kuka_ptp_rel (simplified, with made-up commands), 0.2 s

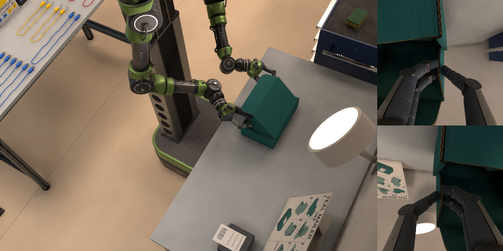R joints -43 -20 82 -89 -73 6, 446 -127 129, 94 13 -33, -19 97 -17, 0, tips 0 -8 144, 12 8 146, -12 5 144. L joints -48 -17 80 -87 -78 6, 444 108 129, 94 -11 -33, 17 97 17, 0, tips 0 8 144, 12 -8 146, -12 -4 145. Torso joints 807. Base. Camera 898 -977 1832, -35 36 -86, 84 53 -12

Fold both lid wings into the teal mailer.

R: PTP_REL {A1 -1.88, A2 2.99, A3 -9.32, A4 -4.36, A5 -4.75, A6 9.91}
L: PTP_REL {A1 -1.97, A2 3.01, A3 -9.18, A4 -3.35, A5 -4.27, A6 9.55}
